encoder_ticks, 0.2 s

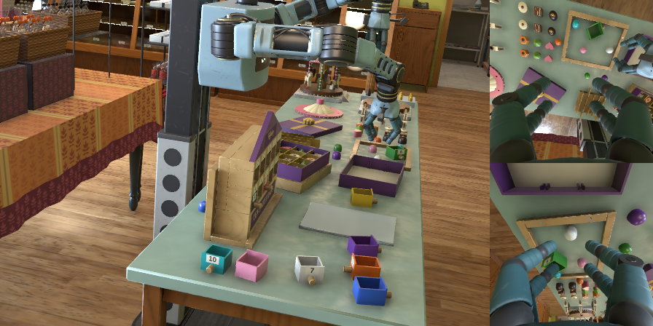R joints 95 3 -110 73 -73 55 70, 488 109 93, 2 31 -95, -100 9 1, 37, tips 19 -27 131, 19 26 131, -19 26 131, -19 -26 131. L joints 120 64 -97 108 -71 105 -33, 424 282 315, 0 0 -100, 19 -98 0, 54, tips 19 35 131, 19 -35 131, -19 -35 131, -19 35 131. Torso joints 739. Base. Camera 484 -1783 582, -20 93 -32, 97 24 9
3125,2077,797,2878,1222,2677,2848,37,19,-27,131,19,26,131,-19,26,131,-19,-26,131,3418,2775,947,3278,1240,3245,1668,54,19,35,131,19,-35,131,-19,-35,131,-19,35,131,739,0,0,2048

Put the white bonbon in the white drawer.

3076,2014,808,2788,1223,2669,2770,37,19,-26,130,19,26,130,-19,26,130,-19,-26,130,3418,2774,948,3278,1241,3245,1669,54,19,35,131,19,-35,131,-19,-35,131,-19,35,131,739,0,0,2048
